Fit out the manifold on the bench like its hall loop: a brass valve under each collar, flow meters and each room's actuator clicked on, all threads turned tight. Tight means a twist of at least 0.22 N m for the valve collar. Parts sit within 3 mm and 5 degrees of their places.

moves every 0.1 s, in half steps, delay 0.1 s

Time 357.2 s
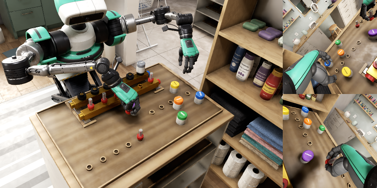C541 R500690442501600499593499463016t516533623i524562624m503566625r490543556l478542550e392653445 L562675497500600500470500595048t515484624i524422625m506422625r490460566l479461559e542657599

R495484609e514466513
R493490607
R492494601
R494504585
R497512569
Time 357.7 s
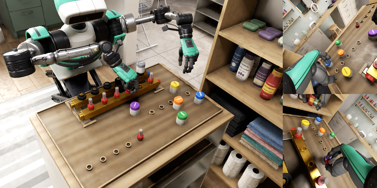C541 R498686469500600499593499463016t516533623i525561624m503566625r490543556l478542550e395646447 L562675498500600500470500595048t515484624i524422625m506422625r490460566l479461559e542657599

R498520547
R498522526t501529487i497487495m503480491
R498518508t500524490i497490496m503483492
R500510502
Rt501524491m500483493
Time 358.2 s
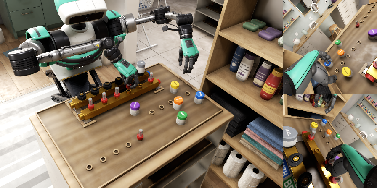C541 R498690479500600500593500463017t515532623i524562624m505567625r490543556l478542550e398646448 L562675497500600500470500595048t515484624i524422625m506422625r490460566l479461559e542657599

hold
Rt503526490
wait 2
R500506502
R501512504
R501514504e503496503
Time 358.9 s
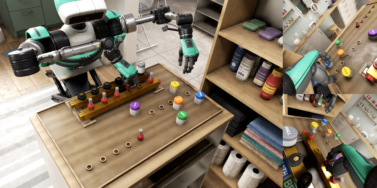C541 R498690479500600500593500463017t514532623i524561624m505567625r490543556l478542550e398646448 L562675497500600500470500595048t515484624i524422625m506422625r490460566l479461559e542657599

R502514502e502496502
R500514500e500496502
R500514500
hold
hold
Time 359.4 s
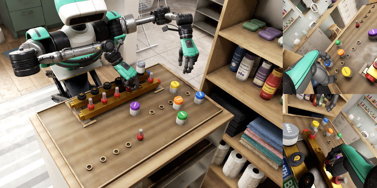C541 R498693480500600500593500463017t514532623i524561624m505567625r490543556l478542550e399646448 L563676497500600500470500595048t515484624i524422625m506422625r490460566l479461559e542657599

Rt504526489i498491497m500482492
hold
hold
R500510502t504529488i497488496m500480491
R500516502t504530487
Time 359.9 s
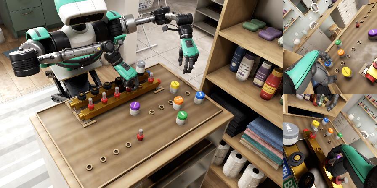C541 R498694480500600500593500463017t515532623i524561624m505567625r490543556l478542550e399646448 L562675497500600500470500595048t515484624i524422625m506422625r490460566l479461559e542657599

R500522502
R498522500
R498532500t505534483i498485494m500478489
R498542498t506538480i497483493m499476488
R500540500t507543475i497481492
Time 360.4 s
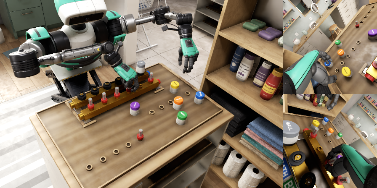C541 R498695480501600499593498463017t515532623i523561624m506566624r490543556l478542550e399647448 L562675498500600500470500595048t515484624i524422625m506422625r490460566l479461559e542657599

R498538500
Rm507479492
Rt504540476i498485493m507477491
Rt499529482i498485494m505477491
R493508496t497519489i498484494m499481492
